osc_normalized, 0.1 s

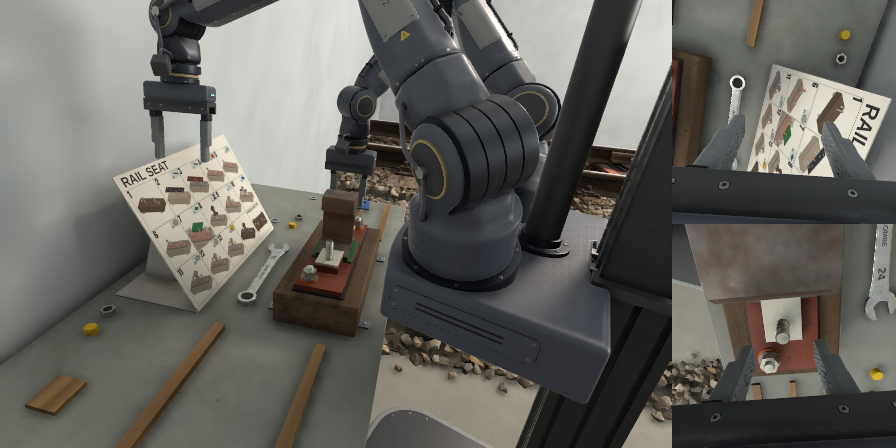R 395 -107 179, 1 0 -100, 94 35 0, 55. L 564 216 312, -7 11 -99, 86 50 0, 72. Base. Camera -42 660 514, 47 -78 -42, -84 -54 8

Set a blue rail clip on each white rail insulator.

[0.035, -0.049, 0.030, -0.002, 0.001, 0.057, 0.00, 0.000, 0.000, 0.000, 0.000, 0.000, 0.000, -0.31, 0.000, 0.000, 0.000]
